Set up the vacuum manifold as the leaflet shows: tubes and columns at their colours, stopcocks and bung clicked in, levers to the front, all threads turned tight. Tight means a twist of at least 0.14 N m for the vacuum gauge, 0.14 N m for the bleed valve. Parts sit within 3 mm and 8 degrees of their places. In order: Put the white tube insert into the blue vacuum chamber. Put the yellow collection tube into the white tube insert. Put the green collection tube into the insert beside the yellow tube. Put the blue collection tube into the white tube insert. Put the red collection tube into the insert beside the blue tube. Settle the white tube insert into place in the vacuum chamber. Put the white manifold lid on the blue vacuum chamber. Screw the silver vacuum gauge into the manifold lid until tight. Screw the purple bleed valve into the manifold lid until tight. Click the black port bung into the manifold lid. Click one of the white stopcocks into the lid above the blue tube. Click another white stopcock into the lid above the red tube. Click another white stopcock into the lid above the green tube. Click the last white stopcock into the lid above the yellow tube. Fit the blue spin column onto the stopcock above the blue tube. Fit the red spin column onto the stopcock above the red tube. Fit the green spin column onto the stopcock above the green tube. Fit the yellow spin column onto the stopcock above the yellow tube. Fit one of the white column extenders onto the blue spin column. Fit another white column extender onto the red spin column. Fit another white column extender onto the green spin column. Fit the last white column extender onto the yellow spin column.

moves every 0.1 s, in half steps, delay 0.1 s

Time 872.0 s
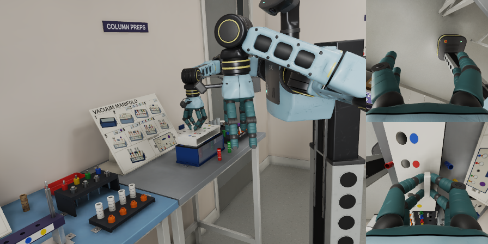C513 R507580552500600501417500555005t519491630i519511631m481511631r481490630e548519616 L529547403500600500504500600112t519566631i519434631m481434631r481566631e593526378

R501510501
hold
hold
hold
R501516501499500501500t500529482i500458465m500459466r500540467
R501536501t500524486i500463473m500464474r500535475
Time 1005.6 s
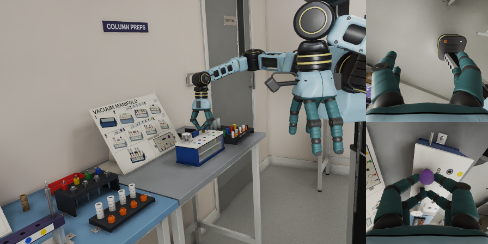C513 R513584564490599486584501445021t518481630i519518631m481506627r481495627e586515605 L563547387500600500503500600112t519566631i519434631m481434631r481566631e627526362

R492500517499644501500e500486497
R497500519499644501500e491490492
R501500520500644500500e488488489
R504500520500640500500e485486487
R507500517500624500500
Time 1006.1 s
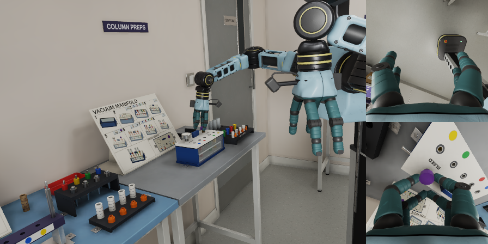C513 R511584568482598502491500400021t518481630i519518631m481506627r481495627e585512604 L563547387500600500503500600112t519566631i519434631m481434631r481566631e627526362

R508498515500602500500
R508498510500564500500
hold
hold
hold
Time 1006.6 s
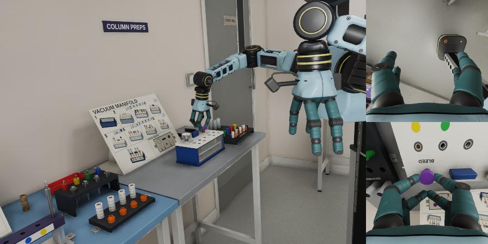C513 R512584570486598511439501421021t518481630i519518631m481506627r481495627e583511602 L563547387500600500503500600112t519566631i519434631m481434631r481566631e627526362

hold
Rt500508497i500487495m500494497r500506497
Rt499500500i500500499m500501500r500501500
R503496500t500498500i500502500m500502500r500498500
Rt500496500i500504500m500504500r500496500
Rt500496500i500504500m500504500r500495500
Rt500497500i500503500
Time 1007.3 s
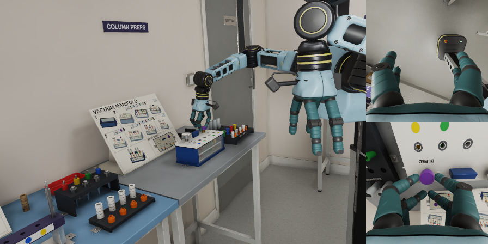C513 R512584570486598511439501421029t518477630i519523631m481510627r481491627e583511602 L563547387500600500503500600112t519566631i519434631m481434631r481566631e627526362

R501500501t501500500i500501500m500509502r500490502
R501498501500496500500t501500500m500510503r500489503
R500484497499472501500m500510503r500490503
R498468493499440501500m500507502r500493502
R499466489500402500500
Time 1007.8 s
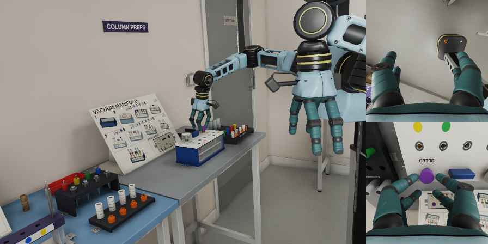C513 R511582569485598509451500413031t519476631i519524631m481521630r481479630e585511603 L563547387500600500503500600112t519566631i519434631m481434631r481566631e627526362

R499474486500378500500r500497501
R502488483500364500500m500502501e509506508
R503494481500360500500e506506505
R508498483500358500500e503504503
R512498484500356500500
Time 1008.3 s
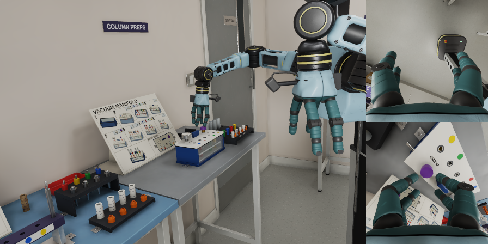C513 R512579565485599492545500411031t519476631i519524631m481524631r481476631e587512605 L563547387500600500503500600112t519566631i519434631m481434631r481566631e627526362

R516498488500356500500
R519500490500356500500
R521500495500358500500
R521500497500358500500
R520500502500358500500e481502485
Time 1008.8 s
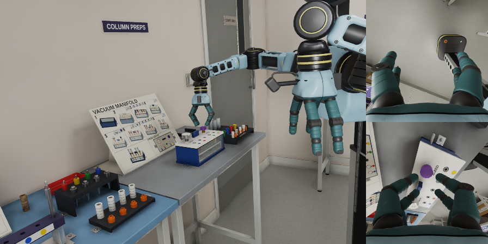C513 R515579563500599483600500498031t519476631i519524631m481524631r481476631e585515604 L563547387500600500503500600112t519566631i519434631m481434631r481566631e627526362

R520502505500358500500e478498483
R519514512500358500500
R518526513500358500500
R514530518500356500500
R510524519500356500500
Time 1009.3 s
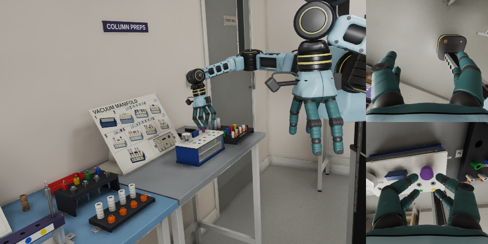C513 R519582565515599492550500587031t519476631i519524631m481524631r481476631e580516601 L563547387500600500503500600112t519566631i519434631m481434631r481566631e627526362

R505514518500358500500
R502506518500358500500e487496488
R500500518500358500500e491494492
R494498519500358500500e496494496
R490498518500358500500e500498500
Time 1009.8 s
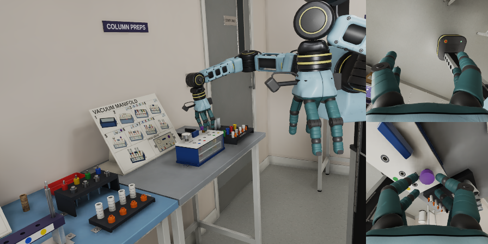C513 R519584569515598509447500585031t519476631i519524631m481524631r481476631e578516599 L563547387500600500503500600112t519566631i519434631m481434631r481566631e627526362

R488500513500360500500e503498503
R488500511500376500500e504498504
R489498506500400500500e504498504
R494498503500438500500
R499500501500470500500
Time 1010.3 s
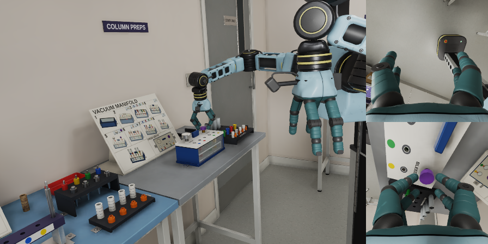C513 R516584572503598517401500516031t519476631i519524631m481524631r481476631e580516600 L563547387500600500503500600112t519566631i519434631m481434631r481566631e627526362

R501500501
hold
hold
Rt500504501i500495500m500494500r500505500
R501500501
Rt500504500i500495500m500494500r500505500
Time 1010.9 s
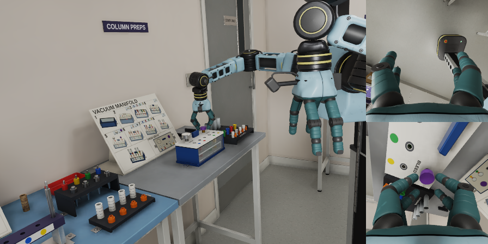C513 R516584572502598517401500512027t519478631i519522631m481522631r481478631e580516600 L563547387500600500503500600112t519566631i519434631m481434631r481566631e627526362

Rt500503500i500495500m500494500r500505500
Rt500504498i500494498m500495498r500505498
Rt500510497i500485495m500487495r500513495
Rt500516494i500477490m500480491r500520491
R503500500500504500500t500517493i500476489m500482491r500518491
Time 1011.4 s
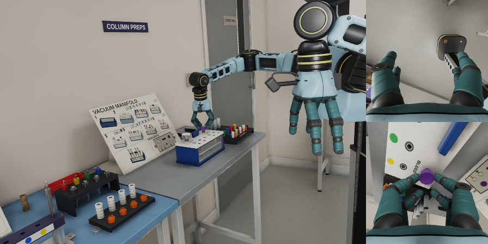C513 R516584572502598517401500512022t519481631i519519631m481510629r481489628e580516600 L563547387500600500503500600112t519566631i519434631m481434631r481566631e627526362

R506500500500530500500t500518493i500475489m500487494r500513494
R510500498500562500500
R515500495500598500500
R515500492500622500500m500489494
R516500488500636500500e493500493
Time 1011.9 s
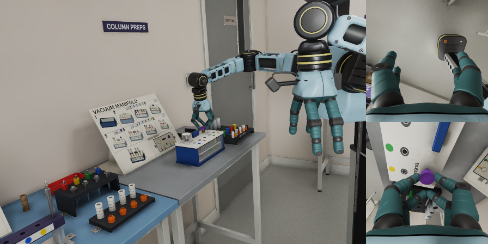C513 R518584571509598515413500550021t519482631i519519631m481505627r481494627e579516599 L563547387500600500503500600112t519566631i519434631m481434631r481566631e627526362

R513500485500640500500e494498495
R510500482500642500500
R508500483500642500500
R502500483500642500500
R499500483500642500500
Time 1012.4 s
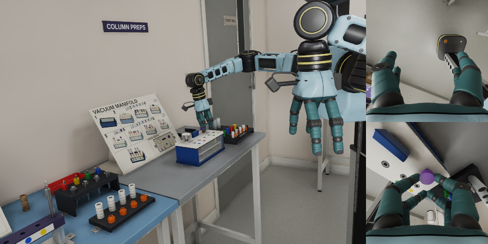C513 R520584567517599500501500600021t519482631i519519631m481505627r481494627e579517600 L563547387500600500503500600112t519566631i519434631m481434631r481566631e627526362

R495500485500644500500e512498511
R491500486499644501500
R488500489499644501500
R485500492500642500500
R484500497500642500500
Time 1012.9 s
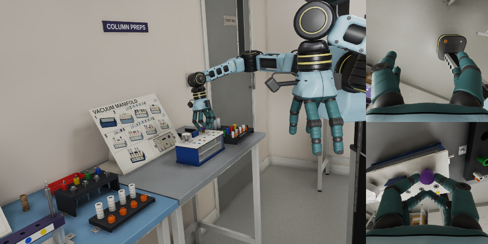C513 R517584563507599485588501547021t519482631i519519631m481505627r481494627e583517603 L563547387500600500503500600112t519566631i519434631m481434631r481566631e627526362

R483500501500642500500e515494511
R483500504499644501500e518486510
R485500508499644501500
R486498512499644501500
R489498515499642501500
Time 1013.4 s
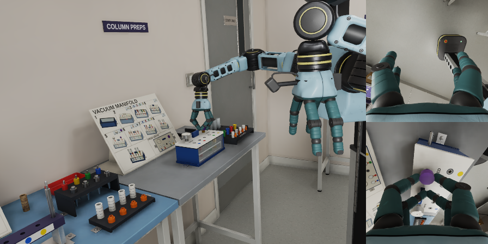C513 R513584564490599486583501444021t519482631i519519631m481505627r481494627e586515605 L563547387500600500503500600112t519566631i519434631m481434631r481566631e627526362

R492500517499642501500
R495500520499642501500
R501500520500644500500e488486489
R504500520500640500500e484484485
R507500517500624500500e484486485
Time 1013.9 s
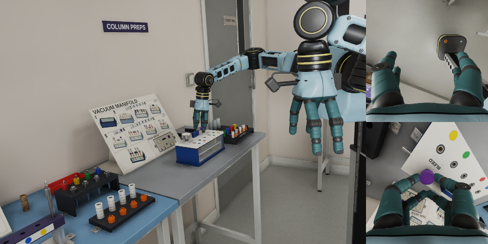C513 R511584568483598502491500400021t519482631i519519631m481505627r481494627e585513604 L563547387500600500503500600112t519566631i519434631m481434631r481566631e627526362

R508500512499600501500e487492488
R506500508500564500500
R504500504500532500500
hold
hold
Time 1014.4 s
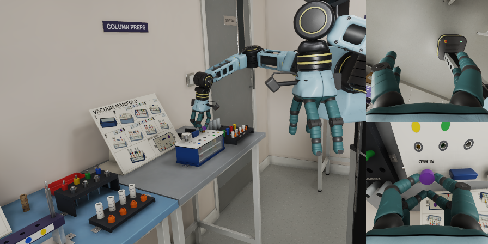C513 R512585570486598511438500421021t519482631i519519631m481505627r481494627e583511602 L563547387500600500503500600112t519566631i519434631m481434631r481566631e627526362

hold
R501498501t500512496i500480492m500492496r500509496
Rt500504499i500493498m500497499r500503499
Rt500499500i500501500m500501500r500499500
R503498500t500497500i500503500m500503500r500497500
Rt500495500i500505500m500505500r500495500
Rt500494500i500505500m500512502r500489502
R501498501t500497500i500502500m500513503r500488503
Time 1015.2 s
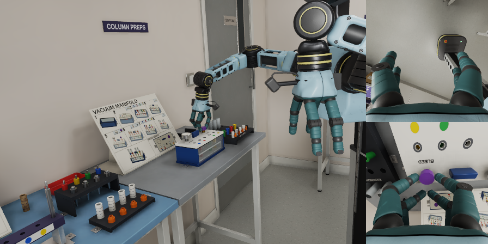C513 R512584570486598511438500422032t519476631i519524631m481511628r481488628e583511602 L563547387500600500503500600112t519566631i519434631m481434631r481566631e627526362

R501496501500494500500t500501500m500511503r500489503
R500482497500470500500t500502500m500507502r500493502
R498470493500440500500t500501500m500504501r500496501
R498466487500404500500m500503500
R499474486500380500500m500502500r500498500
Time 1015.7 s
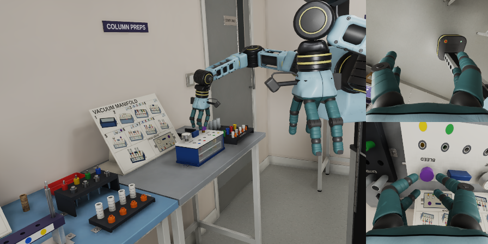C513 R511580569484598507464500407032t519476631i519524631m481523631r481477631e585511603 L563547387500600500503500600112t519566631i519434631m481434631r481566631e627526362

R502486483500364500500e510508509
R505494483500360500500e507506507
R508498483500358500500e504506504
R512498484500358500500e497510500
R515500486500358500500e494510497
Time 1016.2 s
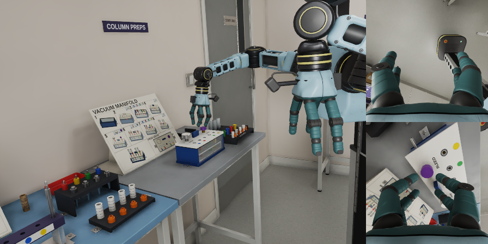C513 R512579565487599490562500422032t519476631i519524631m481524631r481476631e587513605 L563547387500600500503500600112t519566631i519434631m481434631r481566631e627526362

R519500490500358500500e487510494
R521500495500356500500e484510491
R521500497500356500500e481508488
R520500502500358500500e482504487
R520500505500358500500e481504485
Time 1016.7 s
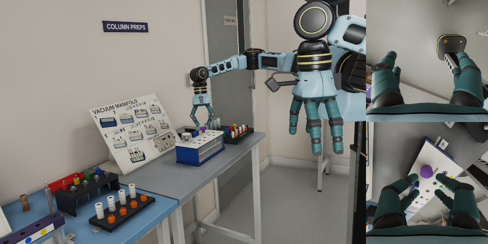C513 R516579563503599484598500518032t519476631i519524631m481524631r481476631e584515603 L563547387500600500503500600112t519566631i519434631m481434631r481566631e627526362

R519512509500358500500e479506484
R518526513499358499500e479510484
R514530518500358500500e479508484
R510526519500358500500
R505514518500358500500
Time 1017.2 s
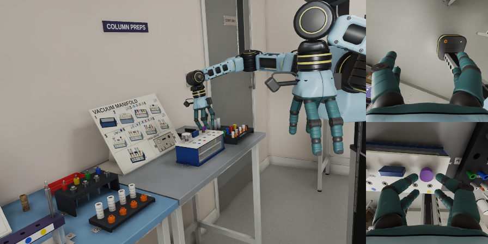C513 R519583566516599495531500595032t519476631i519524631m481524631r481476631e580516600 L563547387500600500503500600112t519566631i519434631m481434631r481566631e627526362

R504506520500358500500
R500500518500358500500
R494500519500358500500
R489500515501358501500e497494497
R488500513501360501500e501494501
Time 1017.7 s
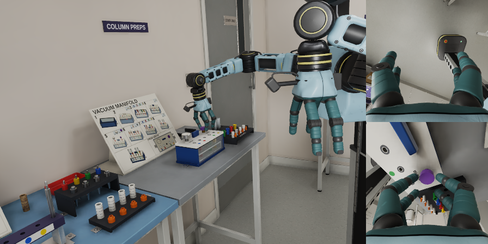C513 R519584570513599512432500573032t519476631i519524631m481524631r481476631e579517599 L563547387500600500503500600112t519566631i519434631m481434631r481566631e627526362

R489498509500376500500e504494504
R490498508501400499500e504498504
R493498505500438500500e501498501
R497500503500470500500
hold
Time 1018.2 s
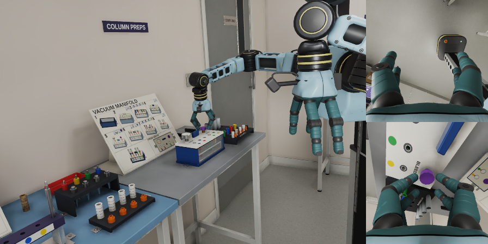C513 R516584572502598517401500514032t519476631i519524631m481524631r481476631e580516600 L563547387500600500503500600112t519566631i519434631m481434631r481566631e627526362

hold
hold
R503500500t500505500i500494500m500496500r500504500
hold
Rt500505500m500496500r500504500
Rt499500500i500499500m500496500r500504500
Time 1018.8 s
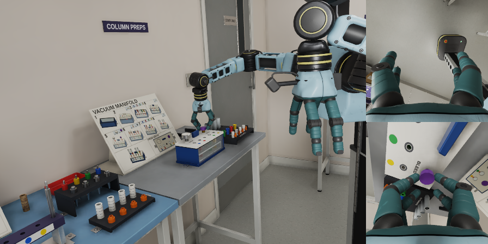C513 R516584572503598517401500514025t519480631i519521632m481520631r481479631e580516600 L563547387500600500503500600112t519566631i519434631m481434631r481566631e627526362

Rt500499500m500496500r500504500
Rm500496500r500504500
Rt500505498i500491497m500494498r500506498
R504500501500504500500t500515495i500478491m500483492r500518492
R506500500500526500500t500522491i500467483m500473485r500527485
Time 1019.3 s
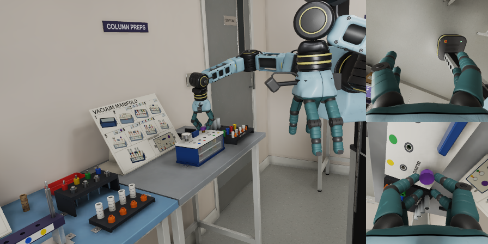C513 R516584572503598517401500514022t519481630i519519631m481511629r481488629e580516600 L563547387500600500503500600112t519566631i519434631m481434631r481566631e627526362

R510500498500556500500t500523490i500466481m500475485r500525485
R514500496500588500500t500523490i500465481m500481489r500519489
R515500492500612500500
R515500489500624500500
R514500488500630500500e494500495
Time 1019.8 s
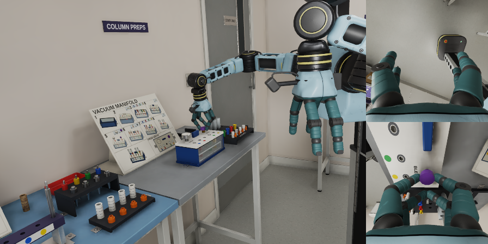C513 R519585570513598512429500571020t519482630i519519631m481505626r481495626e578517599 L563547387500600500503500600112t519566631i519434631m481434631r481566631e627526362

R511498485499630501500
R508498485500630500500
R505500483500630500500
R502500483500632500500
R498500485500632500500e510500509
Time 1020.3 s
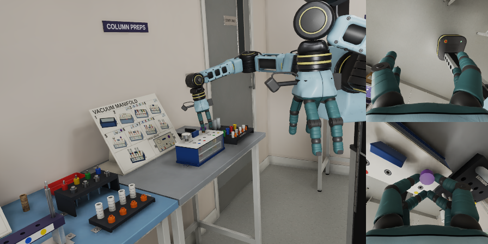C513 R520585566517598497520500598020t519482630i519519631m481505626r481495626e579517600 L563547387500600500503500600112t519566631i519434631m481434631r481566631e627526362

R495500485499630501500e512496511
R492498488499630501500
R490498491499630501500
R487498494499632499500
R486500495499632499500
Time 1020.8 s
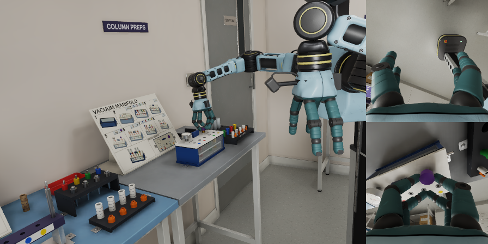C513 R517585563506599484593500538020t519482630i519518631m481505626r481495626e583517603 L563547387500600500503500600112t519566631i519434631m481434631r481566631e627526362

R484500499500632500500
R485498502499630501500e513492509
R486498506499630501500e510488507
R486498509499630501500e507490504
R491498510500624500500e506492503
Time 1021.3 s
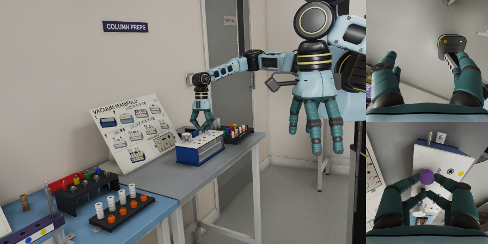C513 R513585564490598486583500444020t518482630i519519631m481505626r481495626e586516605 L563547387500600500503500600112t519566631i519434631m481434631r481566631e627526362

R492498512500614500500e503490500
R496498510500592500500
R498498509499570501500
R499498507499554501500
R500498506500548500500
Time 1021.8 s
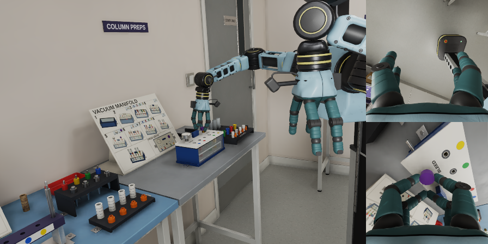C513 R511585566483598495530500405020t518482630i519519631m481505626r481495626e587514605 L563547387500600500503500600112t519566631i519434631m481434631r481566631e627526362

R502498507500546500500
R502500507500544500500
R502498504500532500500
hold
hold
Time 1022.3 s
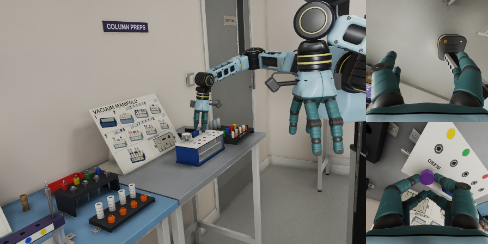C513 R511585567482598499504500400020t518482630i519518631m481505626r481495626e586514605 L563547387500600500503500600112t519566631i519434631m481434631r481566631e627526362

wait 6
Rt501512496i499481493m500490495r500510495
R500500500t499500500i500501500m500499500r500499500
Rt500498500i500502500m500502500r500498500
Rt500496500i500504500m500504500r500496500
R503500500t501496500i500504500m500504500r500497500
hold
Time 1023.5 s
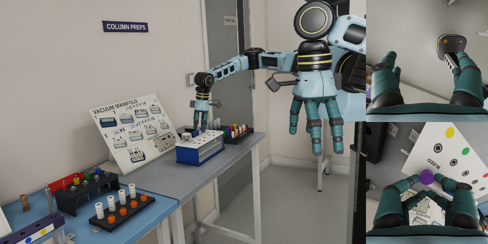C513 R511585567482598500503500400028t517478631i519522631m481508627r481491627e586514604 L563547387500600500503500600112t519566631i519434631m481434631r481566631e627526362

Rt501500500i500501500m500508502r500492502
R503496503t501500500m500511503r500489503
R501478501500498500500m500511503r500489503
R506460503500494500500m500508502r500492502
R530454511500484500500m500505502
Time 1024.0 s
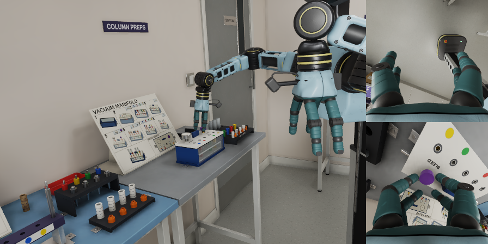C513 R511583567482598500503500400031t519477631i519524631m481520630r481480630e586513605 L563547387500600500503500600112t519566631i519434631m481434631r481566631e627526362

R556460521500468500500r500497501
R575476533500436500500m500502501
R584488538500402497500
R596500543501380496500
R606506547503368497500
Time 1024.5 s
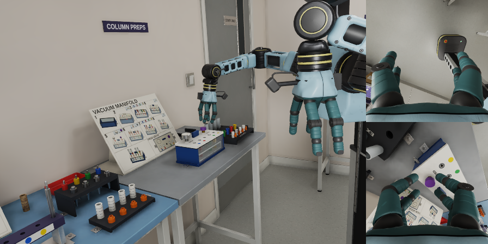C513 R524577572484598493545501410031t519476631i519524631m481524631r481477631e602517613 L563547387500600500503500600112t519566631i519434631m481434631r481566631e627526362

R620512555503364497500
R629514563501364499500
R630514571503364497500
R626516578503364497500e603546499
R618516593503364497500e596548492
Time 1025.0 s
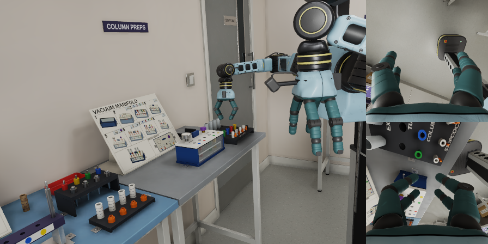C513 R550579585497599485599502490031t519476631i519524631m481524631r481476631e627526617 L563547387500600500503500600112t519566631i519434631m481434631r481566631e627526362

R612518606503364497500e588546485
R601522612503364497500e577536483
R588524612503364497500e563522484
R572530602503368497500e547514486
R558540588503372500500e539508487
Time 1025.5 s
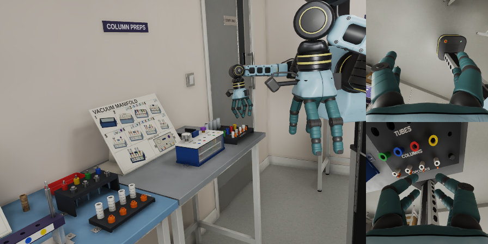C513 R572583607511599490561501579031t519476631i519524631m481524631r481476631e643534613 L563547387500600500503500600112t519566631i519434631m481434631r481566631e627526362

R546564568503384500500e532504488
R535582551503400500500e524500492
R523580531503434500500
R511562515503466500500
R504536504
